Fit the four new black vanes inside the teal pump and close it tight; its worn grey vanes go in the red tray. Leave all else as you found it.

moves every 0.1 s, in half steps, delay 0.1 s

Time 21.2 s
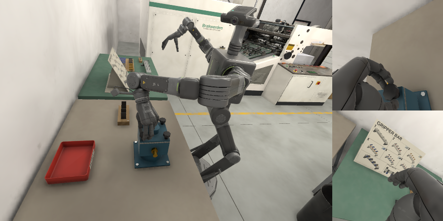C533 R521573580500600500400500501096t515488623i521606624m504606625r487607622l472604602e599564621 L498618374500600501451500587029t516476624i524431625m506432625r490457556l478458551e552554362

L502498499501616502500m500498500
L504498499501620502500m500498500r500500501l500500501
L502500499500618500500m500498500r500502504l500502504
L500500500500616500500i500499500r500501503l500501503
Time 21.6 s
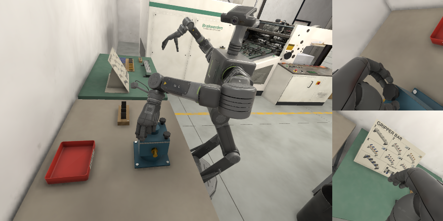C533 R521573580500600500400500501096t515488623i521606624m504606625r487607622l472604602e599564621 L498618374500600501535499594034t516478624i524429625m506429625r490457557l478458552e567555353

L500498500500612500500t499501500m501499500r500502506l501502505
L499498498501608502500l500500503
L499498498501598502500r500500504l500500503
L499498498501590502500r500500502l500500502
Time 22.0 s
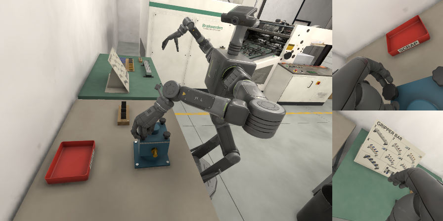C533 R522573579500600500400500501096t515488623i521606624m504606625r487607622l472604602e599564621 L498618374501600500592499538036t515479624i524428625m506428625r490460563l478460557e588564346

L497498499502586499500r500500502
L497500499502584499500r500500502l501500501
L497500499503582501500l501500501
L497500499501582502500r500500501
